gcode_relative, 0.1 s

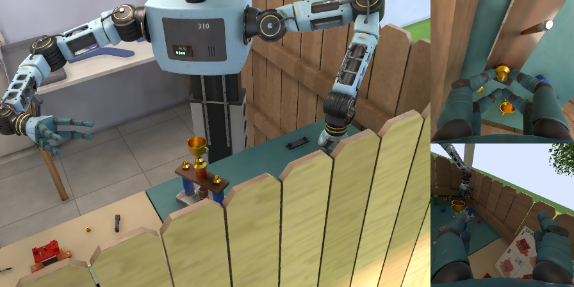R 541 -226 389, 16 98 -7, 93 -12 35, 112, tips 19 -66 131, 19 66 131, -19 66 131, -19 -66 131. L 300 444 155, 0 0 -100, -44 -90 0, 17, tips 19 17 130, 19 -16 131, -19 -5 128, -19 5 128. Base. Camera 1304 374 1035, -75 -22 -62, -22 97 -8

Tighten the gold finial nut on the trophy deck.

T2 G91 G1 X0.8 Y1.3 Z-0.1 A0.0 B0.0 C-4.0 S2.4
T2 M100 (thumb) -0.1 -2.1 -2.0
T2 M100 (index) 0.0 3.2 -5.0
T2 M100 (middle) 0.0 3.1 -4.0
T2 M100 (ring) 0.0 -3.2 -4.0
